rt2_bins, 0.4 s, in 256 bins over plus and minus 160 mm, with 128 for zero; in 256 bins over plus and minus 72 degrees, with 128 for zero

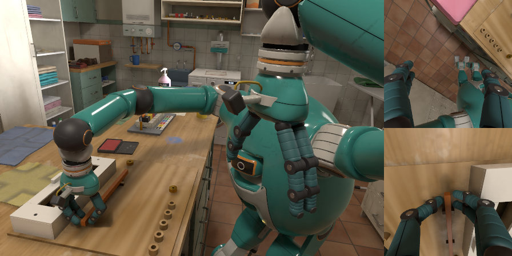R 605 -31 35, -1 -10 -99, 79 -61 5, 17, tips 0 -18 146, 12 17 147, -12 17 147. L 369 295 292, 0 0 -100, 0 -100 0, 126, tips 0 75 145, 12 -74 147, -12 -74 147. Base. Camera 616 531 485, -44 -82 -36, -89 45 5

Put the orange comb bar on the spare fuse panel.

0 128 128 128 128 128 128 255 128 133 128 128 120 128 128 121 128 128 128 128 128 128 128 0 128 128 128 128 128 128 128 128 128 128 128 128
